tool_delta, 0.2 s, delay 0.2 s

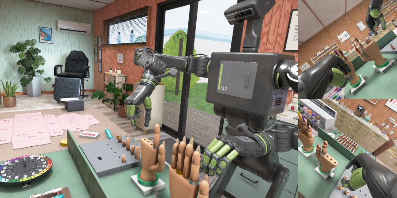R -15 229 637, 12 99 -12, -73 1 -68, 20, tips 15 21 124, 15 70 126, 6 43 74, -10 40 66, -21 39 59. L 173 278 465, -63 75 -20, 71 66 24, 8, tips 15 -36 124, 21 -58 125, 4 -58 125, -12 -58 122, -28 -60 109. Camera 1218, 1 21 98, 100 -6 0

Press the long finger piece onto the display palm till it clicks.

R423477531500488488493t500503500i500496499m500500499r500500499l500500500 L500500500500500500499t500500500i500500500m500500501
